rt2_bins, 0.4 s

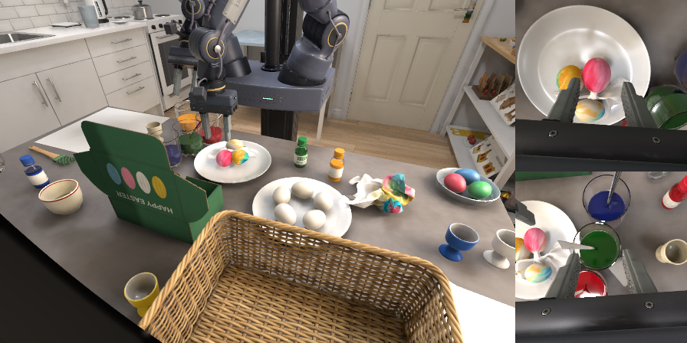R 361 -135 187, 50 1 -87, 1 -100 0, 48. L 441 11 113, 0 0 -100, 14 -99 0, 47. Base. Camera 988 353 454, -75 -31 -59, -38 93 -1

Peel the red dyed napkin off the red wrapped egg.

0 128 128 128 128 128 128 144 130 131 90 128 128 84 147 128 128 128
